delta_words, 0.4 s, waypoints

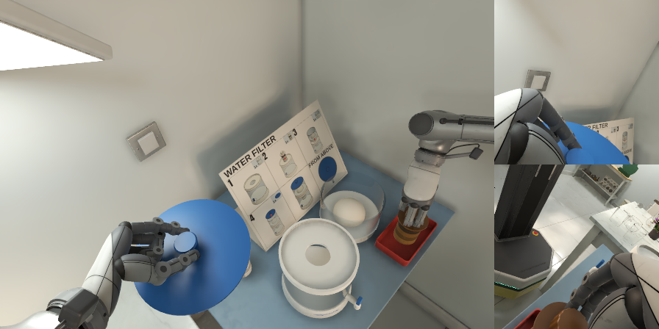R 336 729 433, 0 100 0, -53 0 -85, 30, tips 15 26 134, 26 73 135, 8 72 135, -11 47 60. L -147 397 214, 71 59 39, 48 0 -88, 14, tips 15 -29 133, 16 -72 135, 7 -49 68, -11 -46 60. Base. Camera 889, -10 74 67, 99 14 0

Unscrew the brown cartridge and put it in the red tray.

R left 3 down 33 away 1 tipaway 0 close 15t501536486i496478492m498485494r500500500 L right 0 tipaway 0 close 14t501464485i506534485m500500500r500500500 B500500500
